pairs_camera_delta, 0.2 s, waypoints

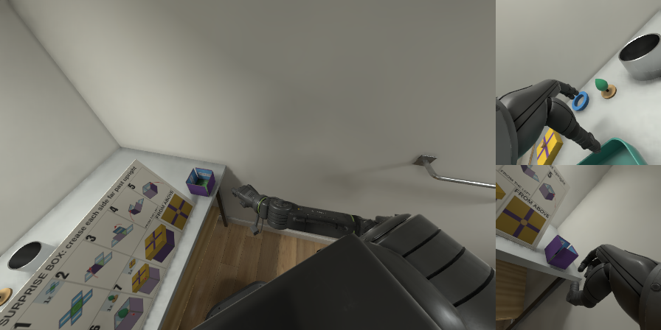R -39 132 643, -36 31 88, -63 -78 2, 11, tips 14 23 90, 14 56 92, 5 36 62, -8 34 56, -18 33 50. L -687 406 383, -22 64 73, 94 33 -1, 81, tips 13 11 103, 20 -89 104, 5 -89 105, -9 -33 56, -18 -33 50. Base. Head -26 49. Camera 667, 0 -66 -75

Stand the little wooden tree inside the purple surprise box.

R: position x=+0 y=+0 z=+0 grip=+1 thumb thumb_x=+0 thumb_y=+0 thumb_z=+0 index index_x=+1 index_y=+0 index_z=-1 middle middle_x=+0 middle_y=+0 middle_z=-1 ring ring_x=+0 ring_y=+0 ring_z=+0 little little_x=+0 little_y=+0 little_z=-1 | L: position x=-13 y=-9 z=+9 rotation rx=-0.5 ry=+1.8 rz=-0.3 grip=-16 thumb thumb_x=+0 thumb_y=-15 thumb_z=+1 index index_x=+0 index_y=+15 index_z=+1 middle middle_x=+0 middle_y=+11 middle_z=+0 ring ring_x=+0 ring_y=+0 ring_z=+0 little little_x=+0 little_y=+0 little_z=+0 | base forward=+0 left=+0 turn_left=+0.0 | head pan=+0.1 tilt=+0.0
